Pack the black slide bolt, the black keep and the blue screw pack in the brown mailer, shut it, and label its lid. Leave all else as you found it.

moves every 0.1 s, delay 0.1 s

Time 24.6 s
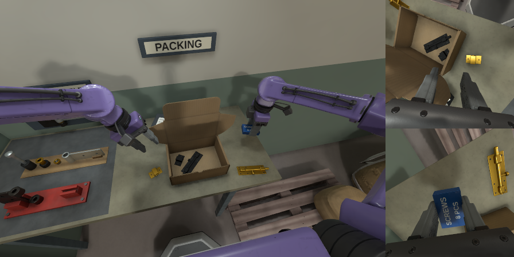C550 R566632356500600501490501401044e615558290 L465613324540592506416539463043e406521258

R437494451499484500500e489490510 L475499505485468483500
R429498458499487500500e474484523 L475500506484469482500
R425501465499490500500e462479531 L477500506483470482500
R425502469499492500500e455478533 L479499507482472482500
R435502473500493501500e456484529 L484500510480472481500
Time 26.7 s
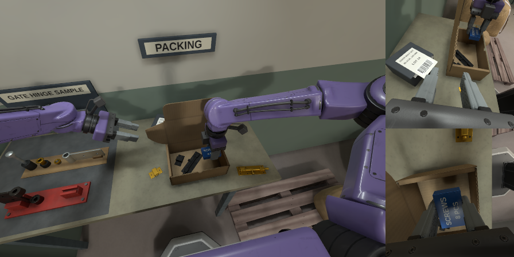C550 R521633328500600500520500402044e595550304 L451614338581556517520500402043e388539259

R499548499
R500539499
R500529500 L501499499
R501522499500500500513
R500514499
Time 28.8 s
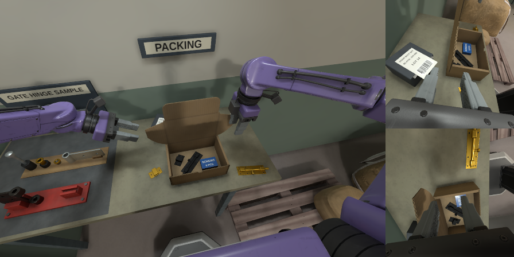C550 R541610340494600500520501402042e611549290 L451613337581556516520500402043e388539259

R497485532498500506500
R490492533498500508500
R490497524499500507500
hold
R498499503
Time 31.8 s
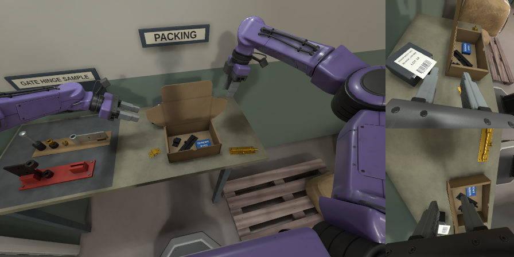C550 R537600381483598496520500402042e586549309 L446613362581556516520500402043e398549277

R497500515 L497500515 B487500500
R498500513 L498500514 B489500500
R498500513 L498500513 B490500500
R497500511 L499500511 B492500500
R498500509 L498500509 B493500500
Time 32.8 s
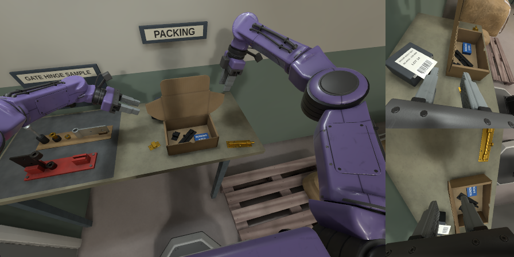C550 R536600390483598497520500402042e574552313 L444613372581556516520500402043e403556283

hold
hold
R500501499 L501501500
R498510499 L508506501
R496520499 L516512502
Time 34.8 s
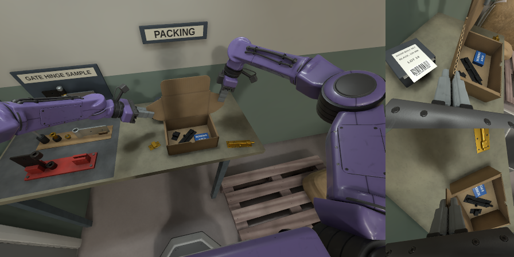C549 R534615386483599503486500401007e582553312 L457622371571555543552501414007e402549279

R491502483500538500500 L515501487499463500500
R490503483500538501500 L515502488500463500500e468532487
R489503483501538501500 L514503489501462501500
R487504483503538502500e502478487 L513503491504461501500
R487505483506538503500e500476486 L514503492507461500500
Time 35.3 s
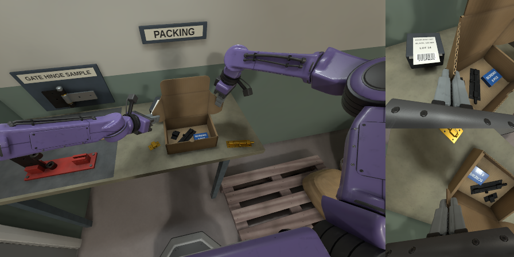C549 R530615379487598513435501424007e585543306 L463622366537556574589501455007e390553272

R487506483509536505500 L516504492511463499500
R489507483511534506500 L517506493514466499500
R489509484512530507500 L517507494515469498500
R490510485513527508500 L515508495516472498500
R491510487513523508500e477472484 L513508495516476498500
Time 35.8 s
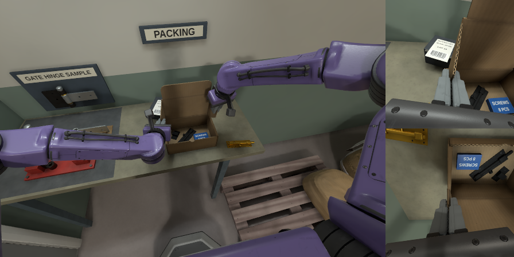C549 R525618372491594533406503466007e583532299 L469624362495541591600503505007e402560284

R493511489513519508500 L511508496516480498500
R496512490515513508500 L508510496517487499500
R498514490517507507500e450473479 L505511495518492501500
R501515490516501504500e462483485 L502511495517498503500
R502514490514497502500e494499499 L500510495515502504500
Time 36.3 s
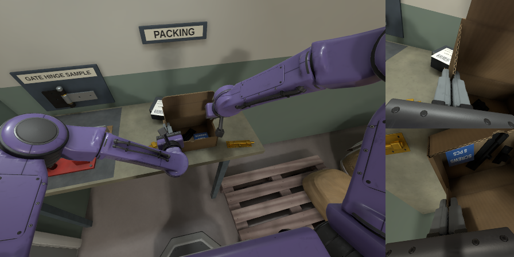C549 R523622367491582557401497488007e569519291 L473628359474517595596497527007e424564293

R503511493511495500500 L499508497512504504500
R503508496509495500519 L500505498508505504500
R502505498506496500500 L500502499505504503500
L499501499502502502500
hold
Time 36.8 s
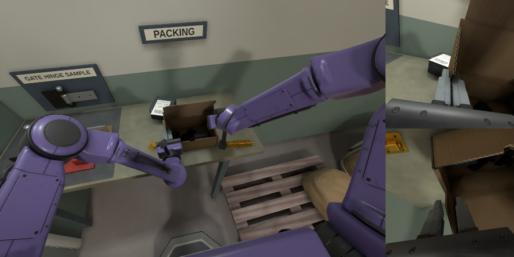C550 R524626364487573567402499482026e571521292 L473631358478502598598499522007e431566294

R499499501
hold
hold
hold
R502488490
R507477481501502499500
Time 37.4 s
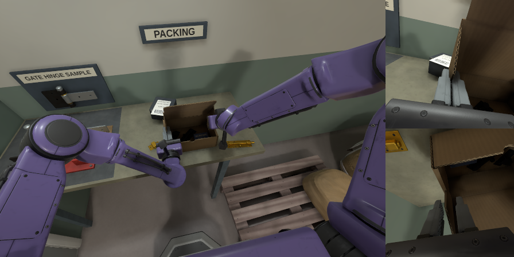C550 R524626364486573567402499481026e573521293 L473631358478501598598499522007e432566295

R518466478507512496500e492472465
R530463482514523494500e476473465
R538463490520533492500
R540465498521537492500
R534465511514540497500
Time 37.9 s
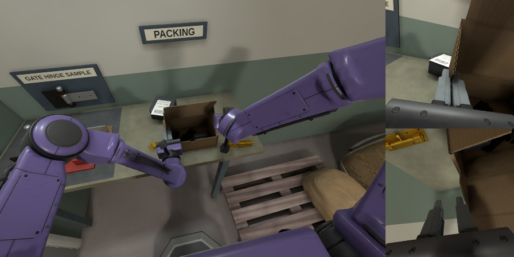C549 R535612357511561578401506509026e567512281 L473631358478502598598499522007e432566295

R524465523504540506500e474498494
R508467535493535517500e506504508
R494471542484529526500e527513524
R482475544480525531500e530521535
R474477540478525532540e519527541
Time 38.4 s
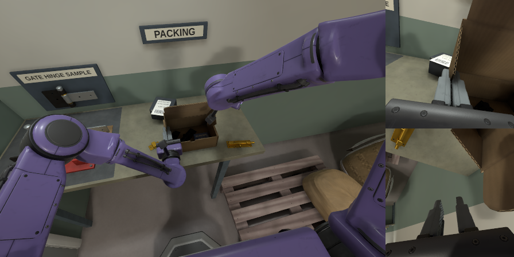C550 R541599367539565565416496554026e561511280 L473631358478502598598499522007e432566295

R464481529477526530540e499531542
R454485518476528528540e481533541
R443491506474529525539e466538539
R435495496474529523500e457541536
R433499488475527520500e456543530
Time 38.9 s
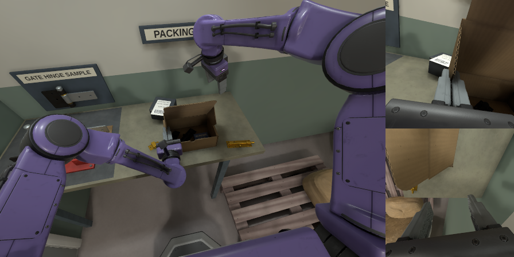C550 R523591379520596519454492588066e559524297 L473631358478501598598499522007e432566295

R437503483479524517500
R451509479485517511500
R467515477492509506500
R484516478
R496515480
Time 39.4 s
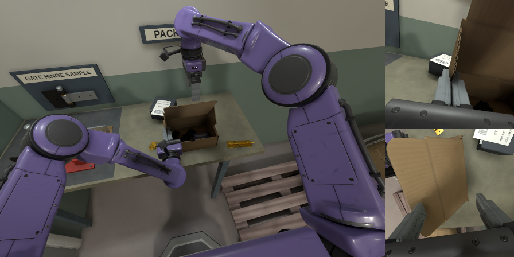C550 R501595371502600491479509597094e545537306 L473631358479501598598499521007e432566295

R502515482
R504519483
R503523484
R503526486e511496499
R502528491
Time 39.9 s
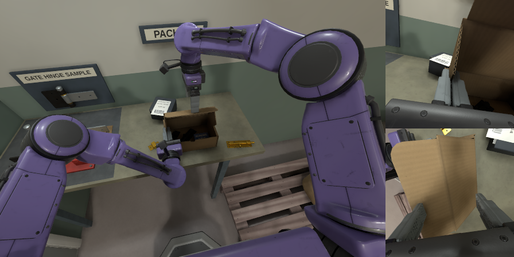C550 R501602363502600491480509597094e549532303 L473632358478502598598499522007e432566295

R501528496
R500527501
R499527504501501500496
R498525507
R498522509501500501490
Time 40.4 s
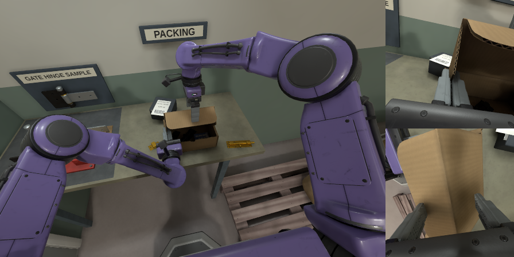C550 R501613363502600491480509598090e550534304 L473632358478502598598499522007e432566295

R498518508
R498514507501500500476
R499510504504500500500
R500507500507500501500
R501506499506500502497
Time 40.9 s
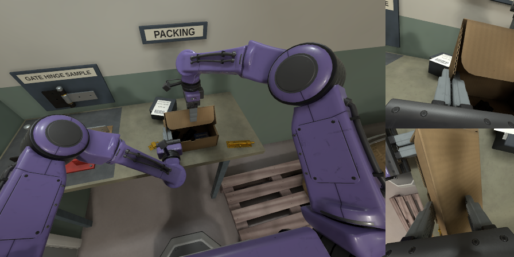C550 R501619365502600492480508598057e549537307 L473631358478502598598499522007e432566295

hold
hold
hold
L501499501500500500519
hold
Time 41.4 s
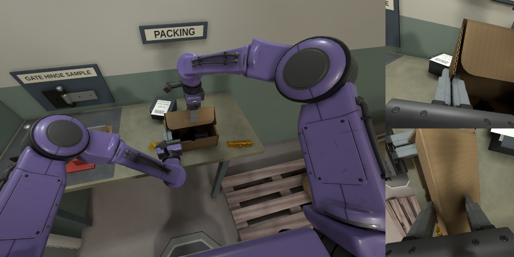C550 R501619365500600498480502598055e550535305 L473632358478502598598499522007e432566295

hold
hold
L500501498
L502500486
L503499473499501502508
L495496466497508508500
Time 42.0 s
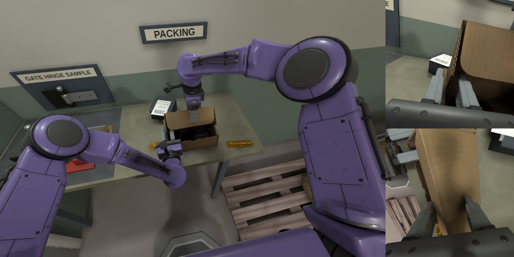C550 R501620365500600498480502598055e550534305 L473631357479502598598499522026e432566295

L483494470495515516500
L470493487495522523500
R501503500500500499500 L464494505496527528500e462461481
R501504498502500500500 L463497523498530530500
R501507496506500501500 L465500534499531531500
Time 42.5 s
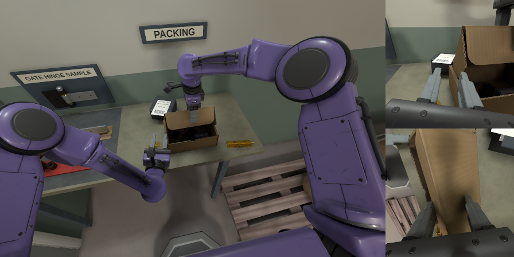C549 R501620365500600498480502598055e550534305 L466629348501504600597523498034e425553291

R502511493512500502500e507484489 L467501540501531531500
R503515490517500503500 L467502542503531531500
R503519489521500504500 L468502540505530529500
R503520489523500505500 L469503537507529526500e497506502
R502521490524500505500 L474503531507525521500e500512506
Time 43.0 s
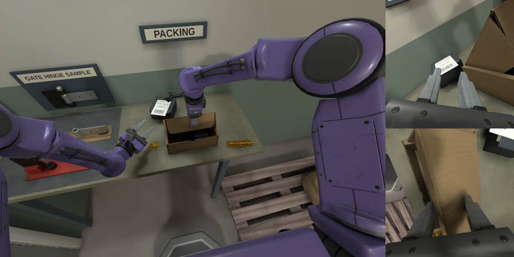C550 R501624362497598518480482596055e552527299 L452629364543511590567563461034e415545285

R502519490519500504500 L479503527507523518500
R503515486501500500500 L482503525509522517500
R504509482482500496521 L485504527511524517500
R505508482475500495500e537520531 L496509528513528518500
R506509485480500497517 L508514527515530519500
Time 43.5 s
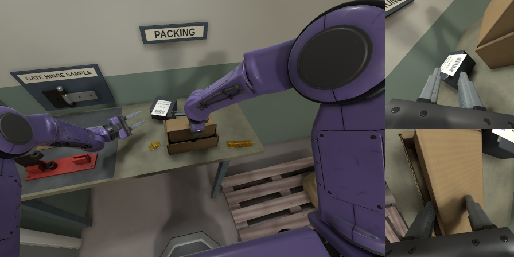C549 R502631358493593537481463591058e546521293 L443630376566516573533581452034e416554289

R505512486487500498500 L517517520515528516500
R503512488491500498504 L521515512513522512500
R501513490493500498500 L516509505508513507500
R501514494 L510504503504506503500
R501515496497500499500
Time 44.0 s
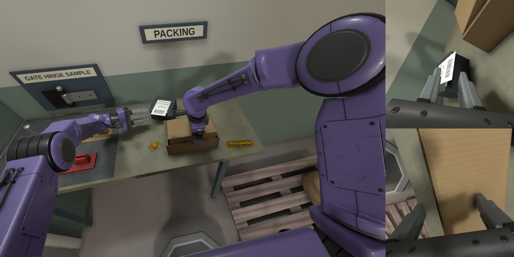C550 R504635351497599513480487597094e552526299 L448636384586522545494594465034e420577293

R501515496
R501512497
R501509498
L500499500
R501502499
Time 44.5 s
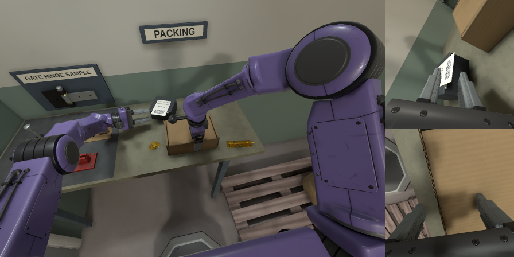C550 R504640350498599511480488597094e550529300 L448636385587522544493594466034e421578293

R501489500497500499500
R503474504496500499460e515495498
R509456517495500499460e523495499
R516446531495500499460e526498502
R521443541494500499460e522503505
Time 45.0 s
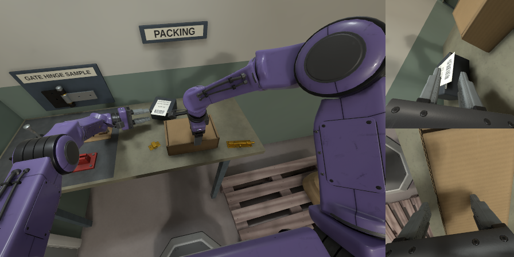C550 R505633351498600508480491598059e554527300 L448636385587522544494594466034e421578293

R523445544494500499460e515507507
R520453539495500499480e507509507
R516463530497500499500
R509478517498500499500
R504489508
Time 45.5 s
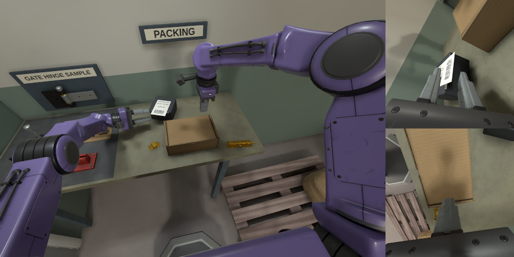C550 R513611367499600501480499598000e560530302 L448636385587522544493594466034e421578293

hold
hold
hold
L511500505
L521501510
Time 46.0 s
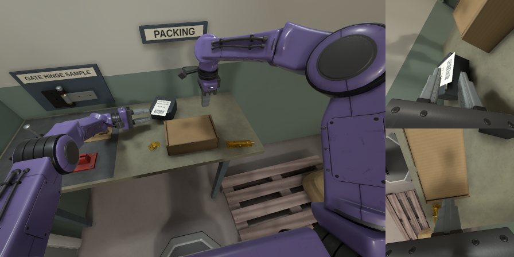C550 R515608370500600500480500598000e560530303 L448636385587522544494594466034e421578293

L528503514
L526504513
L518504509
hold
hold
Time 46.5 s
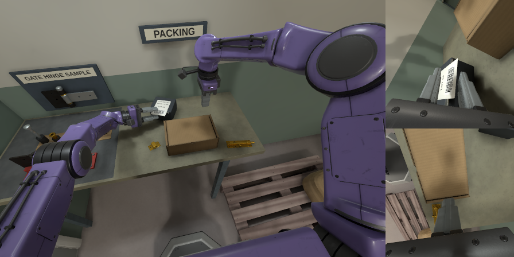C550 R515608370500600500480500598000e560530302 L457637389587522544493594466034e425584294

L500500500500499500467
hold
hold
hold
hold
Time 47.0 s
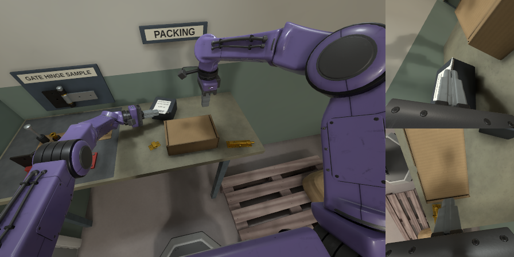C549 R515608370500600500480500598000e560530303 L458637390586522545494594467000e426583294

hold
hold
L498495492
L496488484500500500500
L494476474501498500500
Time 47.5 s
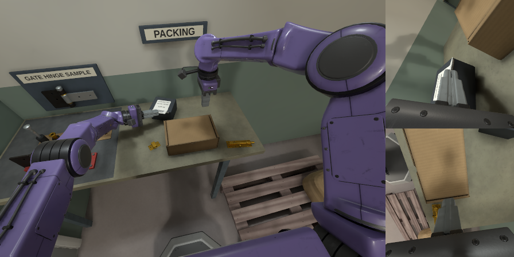C550 R515608369500600500480500598000e560530302 L458637389586522545494594467000e426582293

L495465468502496500500e489430492
L502458463504493500500
L514457459505491500500
L534467457506489500500
L552480457506488500500
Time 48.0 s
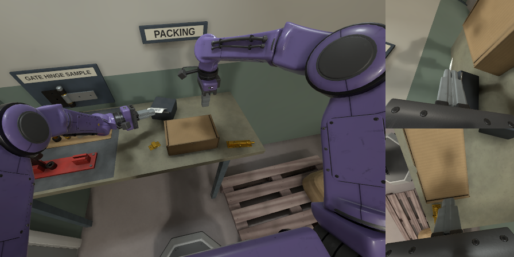C550 R515608370500600500480500598000e560530303 L459622375581519555497596471000e422553290

L565493460505488500500
L569501463505489500500
L570505466505489500500
L567505468505490500500
L557504472504491501500
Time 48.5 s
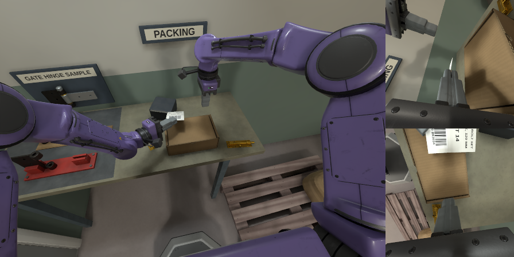C550 R515608370500600500480500598000e560530303 L486619358570513570502598479000e429538284

L544503477503493501500
L526502486502496500500
R500500500 L512501494
hold
hold
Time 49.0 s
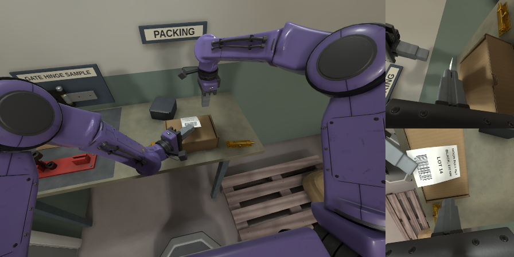C550 R515608370500600500480500598000e560530303 L501621351565511575503598483000e439538286

L500500500
hold
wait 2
L500499500
hold
L500499500500499500500
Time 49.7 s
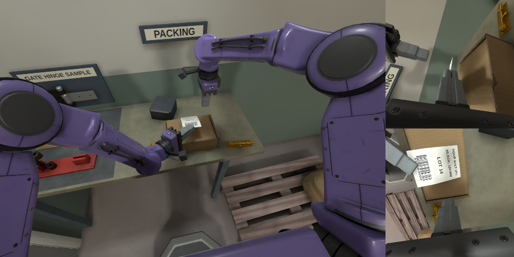C550 R515608370500600500480500598000e560530303 L501621351565511575503598483000e439539286

L500500500
hold
hold
L499511501496501499500e503505503
L499521503492501499500e501510506
L499527502492501499500e501515508
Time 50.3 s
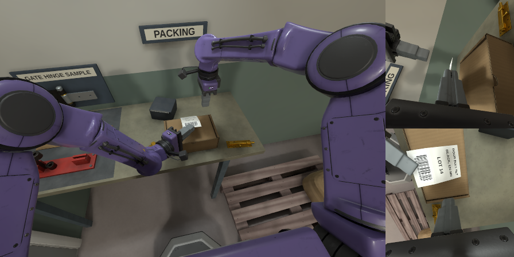C550 R515608370500600500480500598000e560530303 L501621351564511576504598482000e439539286

L500525500
L500522497498500500500
L501520495499500500513
L501513496
L500507498
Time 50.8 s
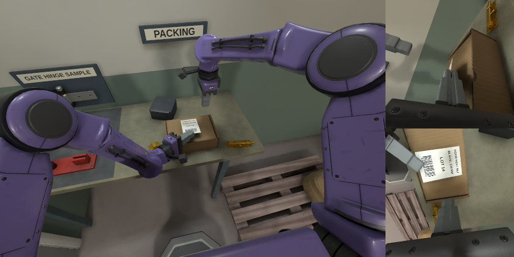C550 R515608370500600500480500598000e560530303 L501632351565516574504597475008e440545289

hold
hold
hold
R499501500 L499499499
R492509501 L493498492
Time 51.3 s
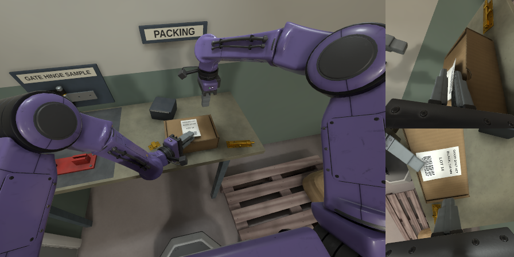C550 R515608370500600500480500598000e560530303 L501633351565517574504597475013e440547290

R484520502 L486496485
R474535503500501500500 L477492479
R467544504 L471487476
R465548504500502500500 L459478473
R467547504e474532514 L449471468e470465475
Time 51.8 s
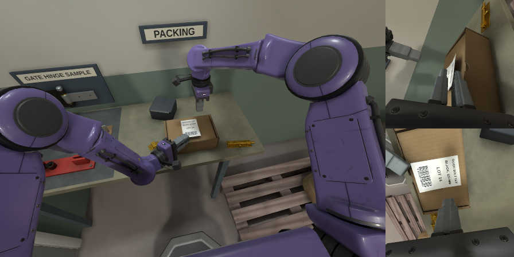C550 R507618371500600500481500598000e553536306 L494631344565517574504597474013e436543288

R474540503 L441465465e466460467
R482533502501501501500 L440464464e466460461
R491527501 L448468469
R497524500 L459474475500500500540
R499517500 L476484485500500500540
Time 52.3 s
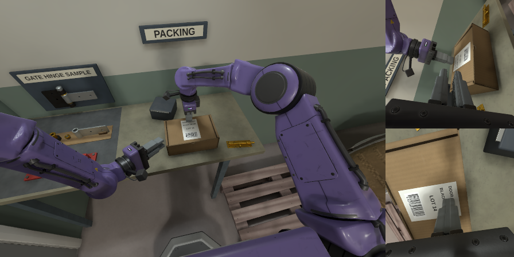C550 R497635372500600500483500599000e545548311 L471618331565517574504597474013e422527274

R500508500 L489492493500500500540
R501497498 L497499499500500500540
R501489494
R504488482
R505492471
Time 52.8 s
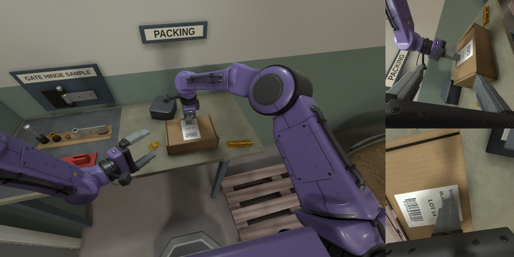C550 R497637371500600500483500599000e544547310 L464614327565517574504596474094e419523268

R505506472
R503515483
R502516494
R501509499
R501497498e504498500
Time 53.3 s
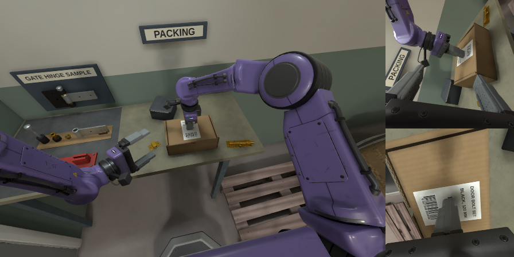C549 R498638363500600500483499599000e546541308 L464613327565517574504597474094e418523269

R502489494e506492497
R504488482e509483492
R505493471e509478489
R504506472
R503516483 L500499499
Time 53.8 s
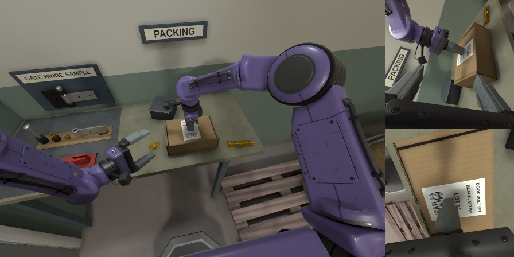C550 R499635359500600500483500599000e549536305 L464614327565517574504597474094e418523268

R501516494
R501508500
R501491500
R504473501499500500540
R513451503500500500540e520478486
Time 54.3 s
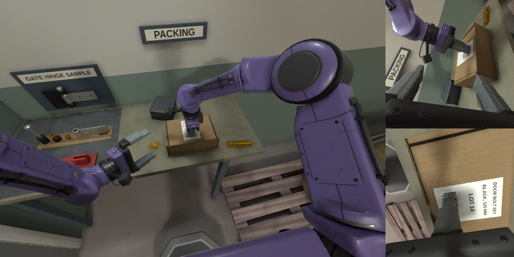C549 R500638354500600500483500599000e549535305 L464614327565517574504597474094e418523269

R523437504500500500540e528473482
R527440503500500500540e529476482
R524451503499500500540e523481485
R515471502499500499525e514490491
R507486502e506496496
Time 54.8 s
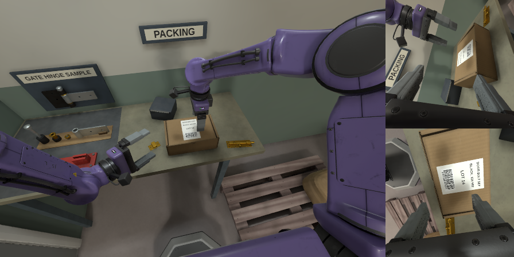C549 R508616355499600500483499599080e558525298 L464613327565517574504597474094e418523269

R501496501e501499499
R500499500500500500500
hold
hold
hold
